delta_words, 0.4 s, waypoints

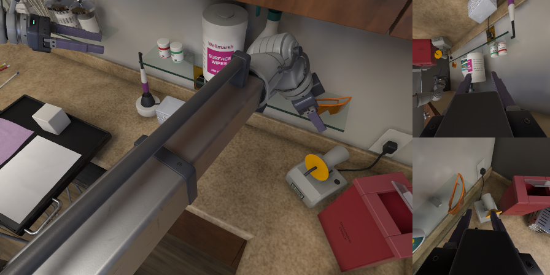R 266 426 373, 62 78 9, 10 4 -99, 44. L -270 339 542, 85 42 32, -34 -1 94, 46. Camera 747, 0 81 59, 100 -1 0

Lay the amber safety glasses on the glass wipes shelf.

R left 24 down 10 near 38 tipnear 2 cw 2 tipleft 4 L right 0 tipaway 0
